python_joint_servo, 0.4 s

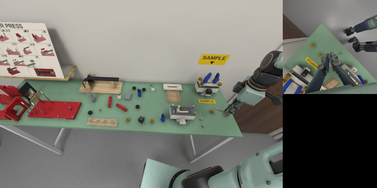R joints 55 19 37 116 -15 50 -83, 414 -165 148, 1 0 -100, -96 28 -1, 7. Torso joints 371. Base. Camera -7 157 653, 61 18 -77, 29 -96 0
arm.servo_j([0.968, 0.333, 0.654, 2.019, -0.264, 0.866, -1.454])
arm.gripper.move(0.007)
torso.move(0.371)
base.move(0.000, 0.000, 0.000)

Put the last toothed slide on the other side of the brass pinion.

arm.servo_j([0.874, 0.248, 0.773, 2.095, -0.221, 0.882, -1.536])
arm.gripper.move(0.000)
